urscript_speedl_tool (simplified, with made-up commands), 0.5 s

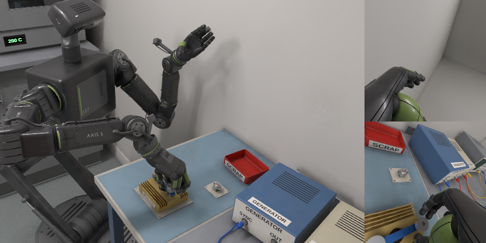R 3 685 752, 0 100 0, 98 0 -21, 33, tips 15 23 124, 24 71 126, 6 71 125, -10 40 66, -21 39 60. L 52 364 1108, 3 -33 -94, -67 70 -26, 96, tips 15 12 123, 21 -106 124, 4 -106 125, -13 -107 122, -28 -104 102. Base. Camera 756, 3 52 85, 100 -5 0

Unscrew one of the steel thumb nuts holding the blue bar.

right: speedl(in_tool([0.002, 0.000, 0.000, -0.01, -0.01, 1.98]), a=5)
right: rq_move(179)
right: set_thumb([0.000, 0.009, 0.002])
right: set_index([0.000, -0.014, 0.000])
right: set_middle([0.000, -0.008, 0.002])
right: set_ring([0.000, 0.000, 0.000])
right: set_little([0.000, 0.000, 0.000])
left: speedl(in_tool([-0.001, -0.001, -0.001, 0.00, 0.00, 0.00]), a=5)
left: rq_move(0)
left: set_thumb([0.000, 0.000, 0.000])
left: set_index([0.000, 0.000, 0.000])
left: set_middle([0.000, 0.000, 0.000])
left: set_ring([0.000, 0.000, 0.000])
left: set_little([0.000, 0.000, 0.000])
set_base([0.000, 0.000, 0.000])
